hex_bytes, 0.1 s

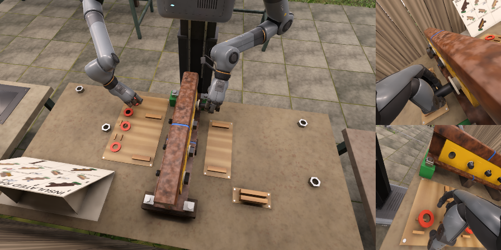R -281 750 591, -6 98 21, 86 15 -49, 38, tips 17 9 114, 27 83 115, 6 44 75, -13 40 67. L 90 679 502, -15 99 2, 16 1 99, 17, tips 17 -29 123, 25 -63 124, 6 -62 124, -13 -42 56. Base. Camera 795, 0 86 51, 100 0 0

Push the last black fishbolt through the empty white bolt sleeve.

8008008008008008009B380080080080080080080080080080080080084D7F5804800800800FA6800800800800800800800800800800800800800800800
